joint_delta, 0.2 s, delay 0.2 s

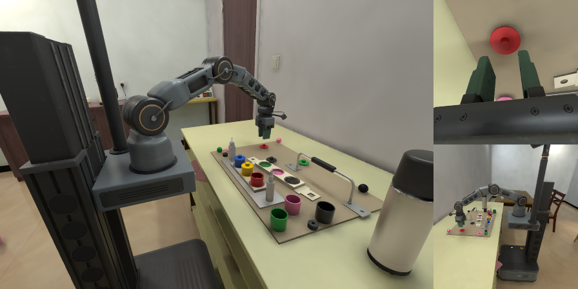R joints -21 62 60 0 59 22, 619 213 835, 0 -1 -100, -1 -100 1, 33. Torso joints 486. Base. Camera 90 -632 1181, 28 89 -37, 95 -31 -4

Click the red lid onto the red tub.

R501515495503485497500 B500500500
